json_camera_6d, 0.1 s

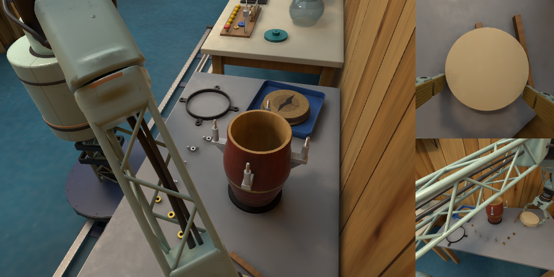R 81 419 642, 18 58 79, 88 -45 14, 176. Base. Camera 1470, -7 -69 -72
{"arm": {"position": [0.081, 0.419, 0.642], "rotation": [-0.442, -0.674, 0.592, 0.880, -0.455, 0.138], "gripper": 0.176}, "base": [0.000, 0.000, 0.000]}

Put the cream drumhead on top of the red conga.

{"arm": {"position": [0.081, 0.419, 0.642], "rotation": [-0.442, -0.674, 0.592, 0.880, -0.455, 0.138], "gripper": 0.150}, "base": [0.000, 0.000, 0.000]}
